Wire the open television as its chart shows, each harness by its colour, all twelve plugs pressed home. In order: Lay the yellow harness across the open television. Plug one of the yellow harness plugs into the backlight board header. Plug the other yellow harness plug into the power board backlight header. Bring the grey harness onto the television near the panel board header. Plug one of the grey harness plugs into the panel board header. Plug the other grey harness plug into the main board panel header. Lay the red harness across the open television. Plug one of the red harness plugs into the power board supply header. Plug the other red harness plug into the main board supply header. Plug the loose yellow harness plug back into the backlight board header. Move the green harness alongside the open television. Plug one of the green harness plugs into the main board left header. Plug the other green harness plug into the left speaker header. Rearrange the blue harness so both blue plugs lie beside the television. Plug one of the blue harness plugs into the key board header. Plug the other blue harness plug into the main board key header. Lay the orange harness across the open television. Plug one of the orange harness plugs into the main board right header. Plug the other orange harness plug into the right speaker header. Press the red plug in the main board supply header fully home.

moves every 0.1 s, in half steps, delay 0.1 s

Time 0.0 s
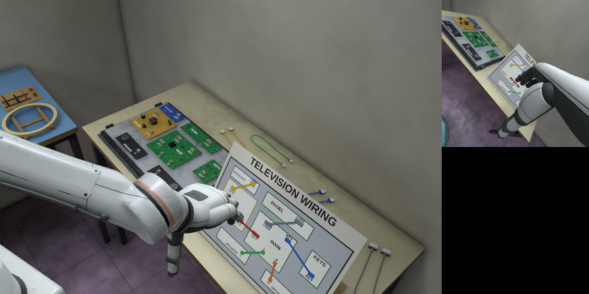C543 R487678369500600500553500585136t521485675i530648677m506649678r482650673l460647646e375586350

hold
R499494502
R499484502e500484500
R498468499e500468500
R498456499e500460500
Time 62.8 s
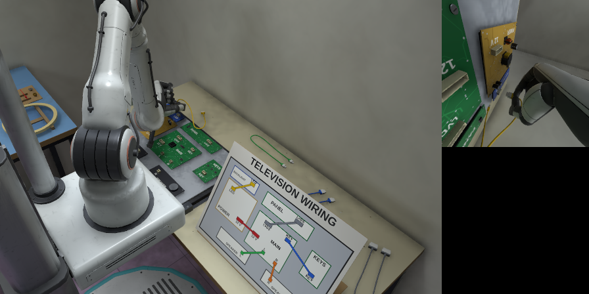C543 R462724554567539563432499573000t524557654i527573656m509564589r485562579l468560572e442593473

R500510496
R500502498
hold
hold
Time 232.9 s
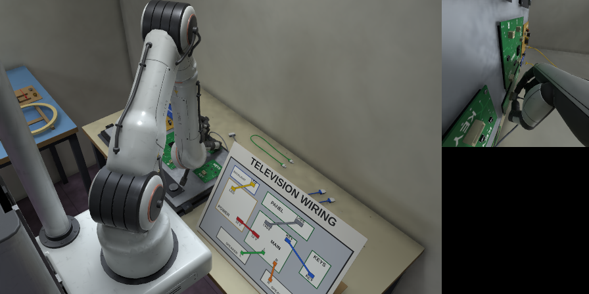C543 R493732513561554557434495575010t521545653i525589657m509564589r485561580l469559573e473592438

Rt503495501i499505499m500499508r500498505l501499504
Rt503499501i500501500m500500509r500498509l501498507
Rt501499500i499500500m500500508l501499506
R496494496m500500507r500499507l501499506
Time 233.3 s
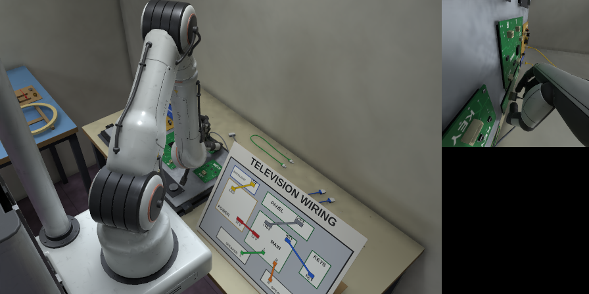C543 R493732513561554557434495575017t524540654i525595656m509562600r485558589l469556580e473592438

R491488491t500499500r500500503
R487472486r500500502
R492452483500502502500
R512434485499508506500
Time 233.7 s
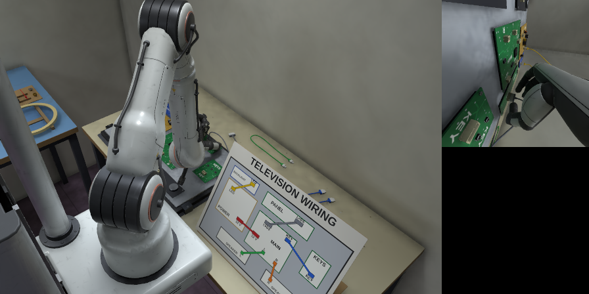C543 R491728512561554558434495575019t524538654i524595656m509562605r486557593l469556584e471587433

R535428494501512510500
R562436505497518512500
R585454516492522513500
R598476525488524515500
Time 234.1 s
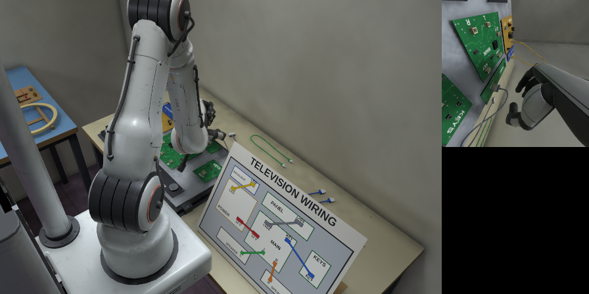C543 R501714511563560550443492582019t524538654i524595656m509562605r486557593l469556584e472576420

R603496530484526516500
R605506532482526516500
R596512527484524514500
R576510521487518511500
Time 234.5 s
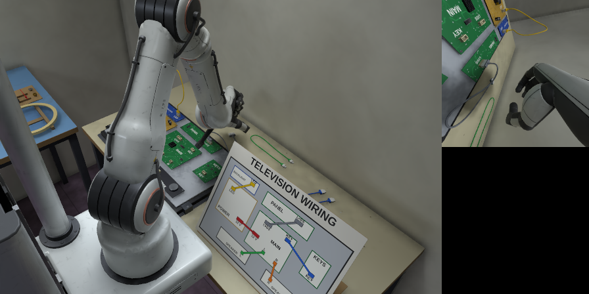C543 R521714516563571532458496591019t524538654i524595656m509562605r486557593l469556584e477576420

R549506512491512507500
R524502505
R506500499500502500500
hold
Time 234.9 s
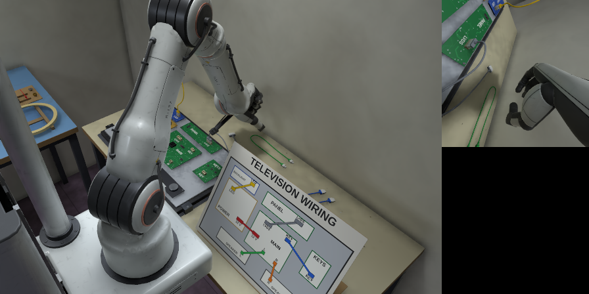C543 R533716519561577520468500595019t524538654i524595656m509562605r486557593l469556584e481579422

R498498498
R498500500502502500500
R498502502503508506500
R496508504506516515500
